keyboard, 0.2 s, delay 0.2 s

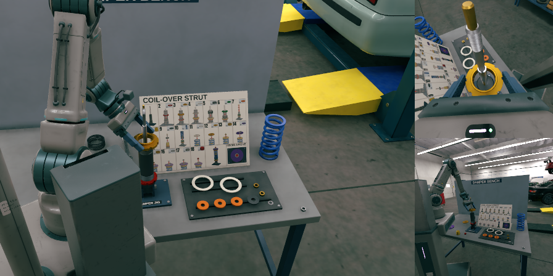R -154 792 993, 69 70 -17, -24 0 -97, 85. Base. Camera 1053, 4 62 79, 100 -6 0

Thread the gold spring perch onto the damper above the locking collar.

> a1 x9
